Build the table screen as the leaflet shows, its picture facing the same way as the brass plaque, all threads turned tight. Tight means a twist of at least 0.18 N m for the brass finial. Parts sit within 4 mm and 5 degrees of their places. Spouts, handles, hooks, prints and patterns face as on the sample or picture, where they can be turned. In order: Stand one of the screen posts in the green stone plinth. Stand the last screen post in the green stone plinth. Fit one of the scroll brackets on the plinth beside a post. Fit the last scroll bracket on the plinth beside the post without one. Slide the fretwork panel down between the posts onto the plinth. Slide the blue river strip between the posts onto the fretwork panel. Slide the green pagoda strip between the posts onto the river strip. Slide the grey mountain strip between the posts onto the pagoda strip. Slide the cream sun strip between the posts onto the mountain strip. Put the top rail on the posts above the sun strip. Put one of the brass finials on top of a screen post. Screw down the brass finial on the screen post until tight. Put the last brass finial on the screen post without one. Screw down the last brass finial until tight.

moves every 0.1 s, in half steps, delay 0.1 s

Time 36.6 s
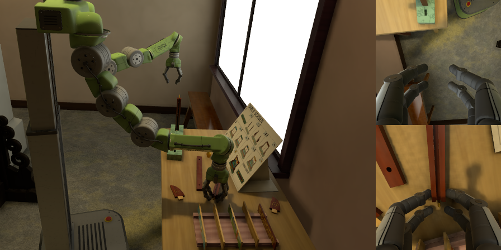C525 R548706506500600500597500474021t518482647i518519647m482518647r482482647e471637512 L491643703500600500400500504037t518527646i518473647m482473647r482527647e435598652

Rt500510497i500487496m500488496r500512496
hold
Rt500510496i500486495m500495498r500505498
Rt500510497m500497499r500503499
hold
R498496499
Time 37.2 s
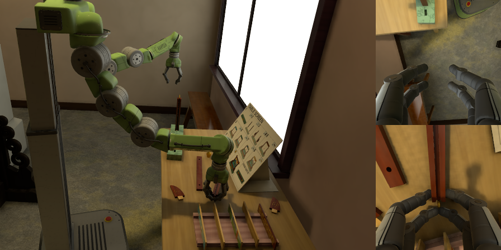C525 R548706506500600500597500474018t518484646i518518646m482507643r482493643e471637512 L491643703500600500400500504037t518527646i518473647m482473647r482527647e435598652

R497486501t500507497i500488496m500500501r500500501
R497474501i500490497m500501501r500499501
R500450504t500506498i500491497m500502501r500498501
R501430510
R505414521t500505498i500492497m500502500r500498500
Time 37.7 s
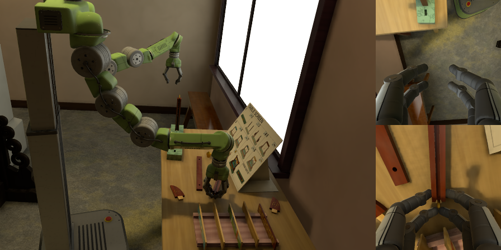C525 R548701507500600500597500474019t518483647i518518647m482508644r482492644e470637512 L491643703500600500400500504037t518527646i518473647m482473647r482527647e435598652

R505412528i500492498
R509412537
R512414545m500501501r500499501
R512420552
R514424558
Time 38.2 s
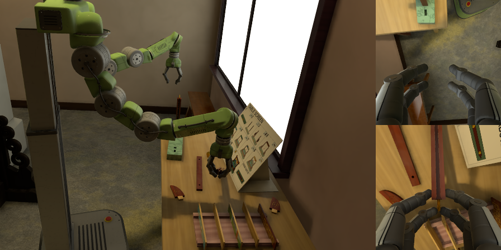C525 R550679515501600500597499474019t518483647i518518647m482510644r482490644e474632515 L491643703500600500400500504037t518527646i518473647m482473647r482527647e435598652

R515432565
R517438569
R519446574
R520454580
R520462584
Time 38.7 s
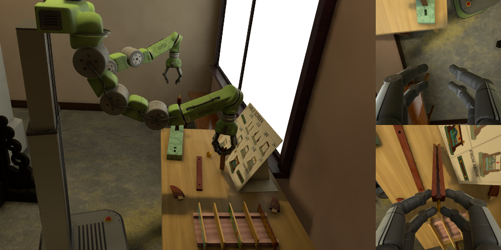C525 R555662532500600499597499474019t518483646i518518647m482510645r482490645e481622523 L491643703500600500400500504037t518527646i518473647m482473647r482527647e435598652

R520468584
R519478581
R516486575 L496498498
R511494554
R507498533
